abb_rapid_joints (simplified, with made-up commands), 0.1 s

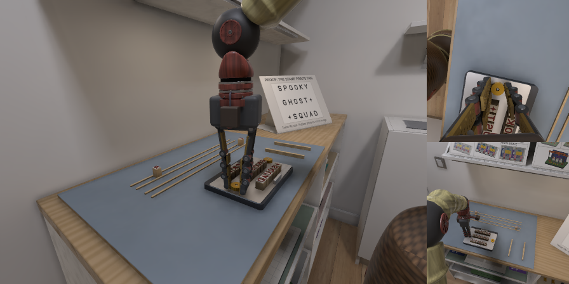R joints -42 -4 30 105 0 50 -86, 373 305 51, 0 -1 -100, 79 62 -1, 24. Torso joints 91. Camera 68 533 261, 83 -47 -31, -50 -86 -3
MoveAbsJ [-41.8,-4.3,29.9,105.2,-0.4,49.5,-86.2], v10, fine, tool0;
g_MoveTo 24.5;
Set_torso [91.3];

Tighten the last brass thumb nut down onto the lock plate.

MoveAbsJ [-41.5,-4.5,30.0,105.3,-0.3,49.1,-91.5], v20, fine, tool0;
g_MoveTo 14.7;
